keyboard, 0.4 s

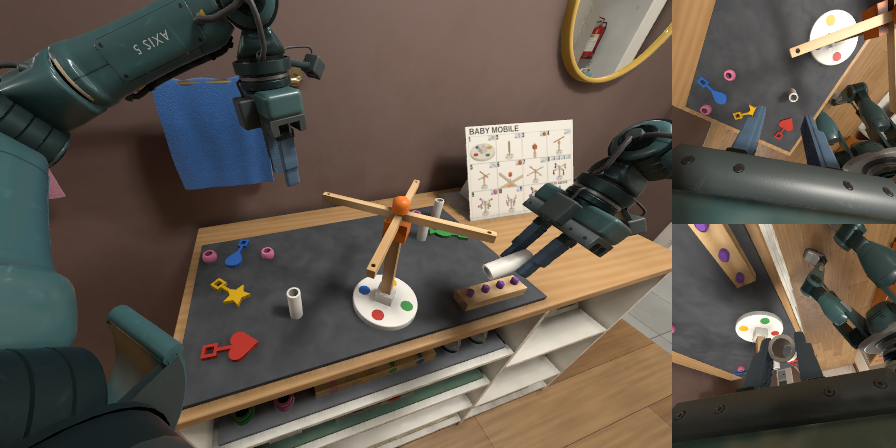R 297 293 303, -51 86 -9, 16 0 -99, 26. L -81 169 380, 7 100 5, 53 0 -85, 44. Base. Head 28 36. Camera 1327, 0 58 81, 100 0 0

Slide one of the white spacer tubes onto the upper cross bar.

R> a1 r15 s32 i1 e24 j15 x26
